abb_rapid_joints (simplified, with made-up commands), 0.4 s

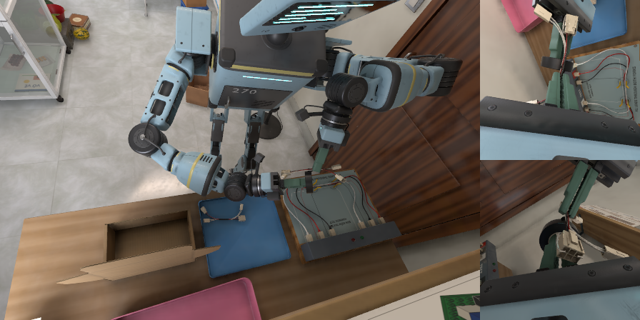R joints 88 27 -79 95 -139 -31 -48, 520 77 313, 15 87 47, 17 -49 86, 6. L joints 153 33 -101 117 -90 77 -31, 490 96 356, 53 -6 -85, -76 41 -50, 3. Torso joints 415. Base. Camera 772 -244 860, -50 21 -84, 8 98 19
T_ROB_R: MoveAbsJ [88.3,26.5,-79.3,95.1,-139.1,-30.9,-47.7], v10, fine, tool0;
T_ROB_R: g_MoveTo 6.4;
T_ROB_L: MoveAbsJ [152.6,32.7,-100.8,116.8,-89.6,77.5,-30.8], v10, fine, tool0;
T_ROB_L: g_MoveTo 2.9;
Set_torso [415.0];
Set_base [0.0,0.0,0.0];

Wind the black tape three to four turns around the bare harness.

T_ROB_R: MoveAbsJ [89.6,26.5,-83.0,96.3,-132.6,-32.1,-33.5], v40, fine, tool0;
T_ROB_R: g_MoveTo 30.0;
T_ROB_L: g_MoveTo 0.0;
Set_base [0.1,0.1,0.0];
